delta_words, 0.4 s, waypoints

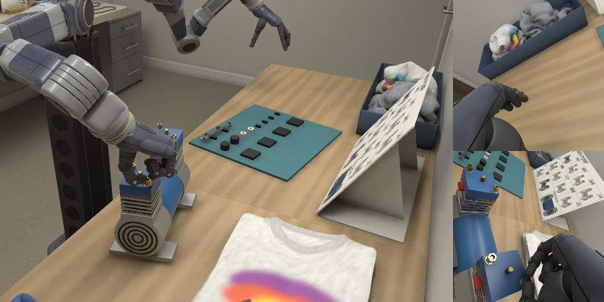R -114 447 675, 0 100 0, 81 0 59, 0, tips 16 36 106, 20 56 109, 6 44 70, -10 41 62, -21 40 56. L 170 451 1583, 0 100 0, -99 0 15, 96, tips 15 12 123, 21 -106 124, 4 -106 125, -13 -107 122, -28 -104 102. Base. Camera 1425, 2 49 87, 100 -5 0

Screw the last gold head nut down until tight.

R down 1 tipaway 0 open 5t502497500i498505500m500500500l501500499 L right 0 tipaway 0 B500500500
